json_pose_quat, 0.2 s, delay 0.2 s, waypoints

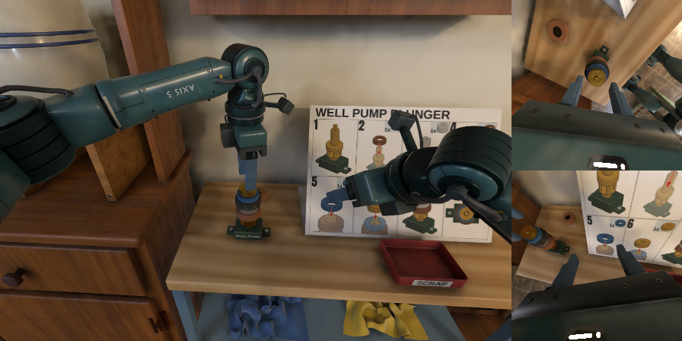R 483 -152 163, 66 25 -71, 35 -94 0, 70. L 526 47 164, 0 0 -100, -95 -32 0, 48. Base. Camera 118 5 442, 84 5 -54, 6 -100 0
{"right": {"position": [0.483, -0.152, 0.163], "rotation": [0.067, -0.910, -0.167, -0.375], "gripper": 0.070}, "left": {"position": [0.526, 0.047, 0.164], "rotation": [0.001, -0.813, 0.582, -0.002], "gripper": 0.048}, "base": [0.000, 0.000, 0.000]}

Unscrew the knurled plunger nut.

{"right": {"rotation": [0.072, -0.909, -0.168, -0.375]}, "left": {"position": [0.527, 0.046, 0.140], "rotation": [0.002, -0.795, 0.606, -0.001]}}
